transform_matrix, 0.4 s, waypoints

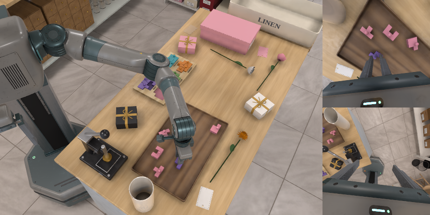R 520 2 402, 0 0 -100, 0 -100 0, 128. L 643 533 54, 0 0 -100, -98 22 0, 24. Base. Camera 1048 244 1142, -51 25 -82, 45 89 0
right matrix: 1.000 0.000 -0.002 0.520 0.000 -1.000 -0.002 0.002 -0.002 0.002 -1.000 0.402; gripper: 0.128
left matrix: -0.222 -0.975 -0.004 0.643 -0.975 0.222 -0.004 0.533 0.005 0.003 -1.000 0.054; gripper: 0.024
base: 0.000 0.000 0.000

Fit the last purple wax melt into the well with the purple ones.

right matrix: 1.000 0.001 -0.001 0.520 0.001 -1.000 0.000 0.001 -0.001 0.000 -1.000 0.402
left matrix: -0.222 -0.975 -0.004 0.643 -0.975 0.222 0.000 0.533 0.001 0.004 -1.000 0.044
